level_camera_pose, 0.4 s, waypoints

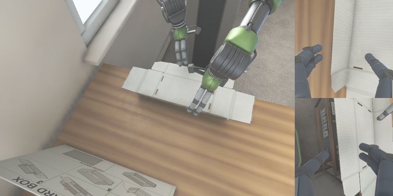R 90 685 609, 10 68 -73, -27 -69 -68, 65, tips 0 -42 146, 12 40 147, -12 40 147. L 109 636 380, -36 92 -17, 36 30 88, 92, tips 0 55 146, 12 -54 147, -12 -54 147. Base. Camera 704, -9 84 53, 99 10 0
R523671402510568427473431432065t500500500i500500500m500500500 L527659345464592483536530588092t500500500i500500500m500500500 B500500500

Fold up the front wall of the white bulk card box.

R521676398510566425474429434066i500501500m500501500 L527670344465593487536526589092
